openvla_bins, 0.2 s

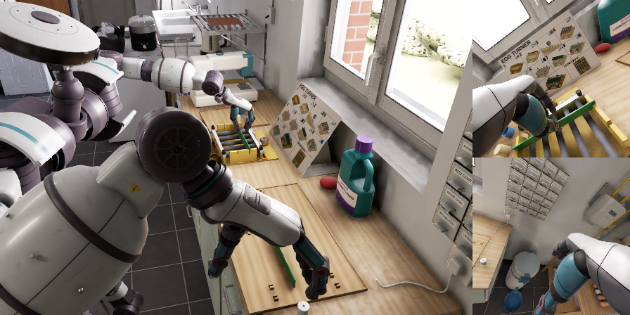R 40 171 571, -1 85 52, 99 9 -14, 119, tips 21 -14 152, 30 130 154, 6 130 155. L 29 -137 1760, 5 85 53, -97 17 -17, 16, tips 22 -40 154, 30 -76 155, 6 -76 154. Base. Camera 922, 1 -85 -52

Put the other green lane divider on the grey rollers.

128 128 128 128 128 128 255 128 128 128 128 128 128 128 128 128 132 147 97 129 127 129 34 128 128 128 128 128 128 128 128 128 128 128 128
